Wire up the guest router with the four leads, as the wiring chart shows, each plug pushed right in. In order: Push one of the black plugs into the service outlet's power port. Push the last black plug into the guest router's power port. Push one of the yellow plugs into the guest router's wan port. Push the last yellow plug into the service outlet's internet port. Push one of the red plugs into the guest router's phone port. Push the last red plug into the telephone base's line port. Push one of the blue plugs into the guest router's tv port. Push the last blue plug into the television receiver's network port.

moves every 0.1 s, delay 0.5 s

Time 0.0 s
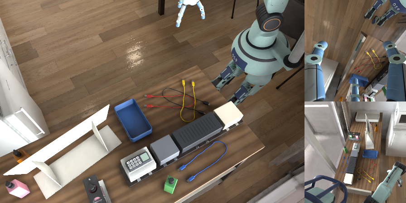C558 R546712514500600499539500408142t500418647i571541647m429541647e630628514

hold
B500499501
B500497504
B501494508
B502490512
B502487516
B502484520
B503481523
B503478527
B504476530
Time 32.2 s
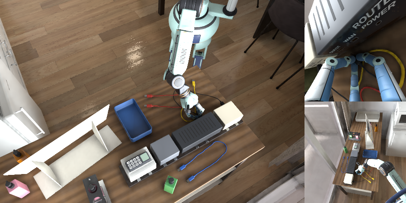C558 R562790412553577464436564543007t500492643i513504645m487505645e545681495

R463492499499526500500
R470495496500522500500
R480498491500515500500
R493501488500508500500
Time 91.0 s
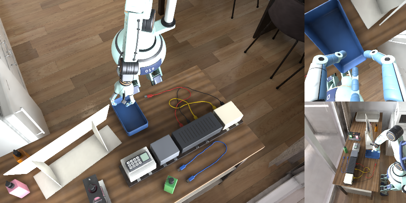C558 R461766420474595486411481541050t500467646i528516647m471517647e491634474

R498493489508477519500
R498493488509477520500
R498494488509477520500
R498494490509478520500
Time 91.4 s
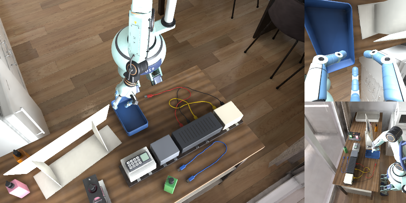C558 R460764415459589479409460506050t500467646i528516647m471517647e494634473

R499494490510479520500
R499494489512481521500
R498494488514482522500
R498495489514484522500
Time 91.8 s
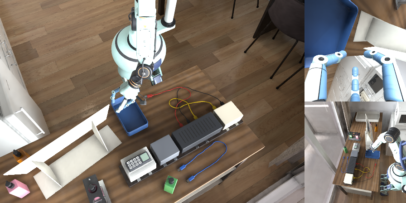C558 R459760410445578471428438469050t500467646i528516647m471517647e497636470

R498495489513484523500
R498497492512486520500
R498499494510488516500
R494501493505493509500
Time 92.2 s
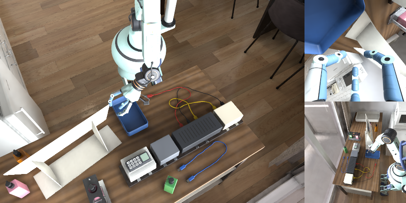C558 R458757404432563463469429437050t500467646i528516647m471517647e501640464

R489503491
R489504492500500501500
R491505494
R490506494
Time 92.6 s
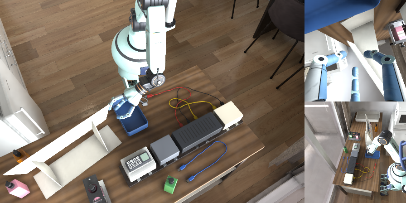C558 R457755400423549459503438421050t500467646i528516647m471517647e503644459

R487508493
R486508493
R488507493
R491505495
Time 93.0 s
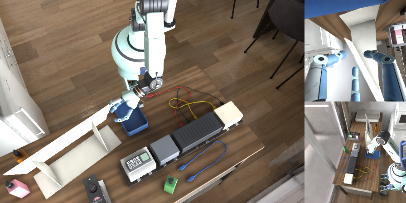C558 R453756397422545456513443419050t500467646i528516647m471517647e502647454

R494503497t500505500i495497500m505497500
Rt500511500i490494500m510494500
Rt500499500i489494500m511494500
Rt500501500i498499500m503499500
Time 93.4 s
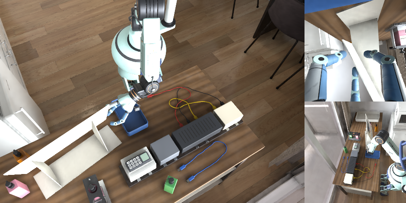C558 R447759394422545456513443419050t500467646i528516647m471517647e498650450

Rt500507498i494497497m506496497
Rt500514496i490494494m512494494
Rt500513496i488493494m513493494
Rt500504499i496498499m505498498
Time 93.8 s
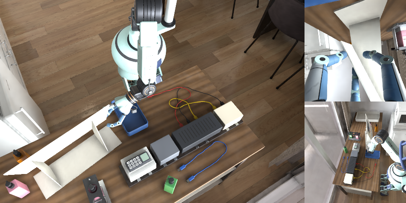C558 R445760392422545456513443419037t500473647i522513647m477513647e498651449

Rt500502501i499499501m502499500
Ri500500501m502500500
Rt500502500i498499500m503499500
Rt500503499m504499499
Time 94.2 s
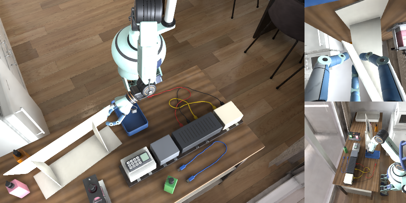C558 R445760392422544456513442419023t500478645i516509644m483509645e498651449

Rt500503499i498499500
Rt500503499m503499499
Rt500503499i497498499m504498499
Rt500504499i495497498m506497498
Rt500505498i493496496m508497496
R500501499t500505498
R498501497t500506497i492496496m508497496
R496500494501499500500t500506498i492495496
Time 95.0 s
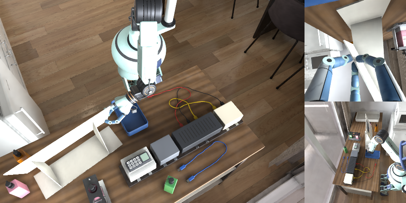C558 R445760393422544456513442419007t500486644i509505643m490505643e498651449

R494501491t500505498i493496496m507498497
R492501490
R491501490t500505498i492495496m507498497
R491500490t500506497i490494494m509497495
